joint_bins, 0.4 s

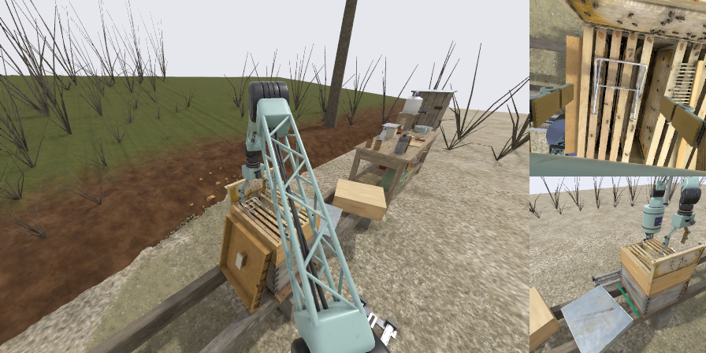R joints 28 52 81 0 46 -28, 836 -427 1037, 0 0 -100, 1 -100 0, 170. Torso joints 280. Base. Camera 49 151 1736, 67 -57 -49, -65 -76 0

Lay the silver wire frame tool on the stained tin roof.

128 134 128 128 123 128 224 128 128 128 128
